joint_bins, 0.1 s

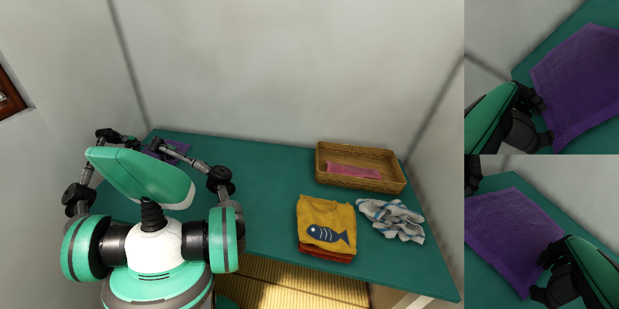R joints 102 -1 -69 67 39 -90 73, 669 102 859, 4 9 -100, 98 -19 2, 34, tips 14 23 124, 21 71 125, 4 71 126, -13 72 122, -28 74 109. L joints 97 36 -49 53 71 -72 -16, 763 298 860, 3 -2 -100, -91 40 -3, 34, tips 15 -23 125, 21 -72 126, 4 -71 126, -13 -72 122, -28 -74 109. Torso joints 98. Base. Camera -300 -233 1651, 78 -1 -62, -5 -100 -4

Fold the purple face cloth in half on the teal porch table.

125 128 126 128 126 131 130 90 128 128 128 128 128 128 128 128 128 128 128 128 128 128 128 124 129 128 129 128 132 128 89 128 128 128 128 128 128 128 128 128 128 128 128 128 128 128 128 128 128 128
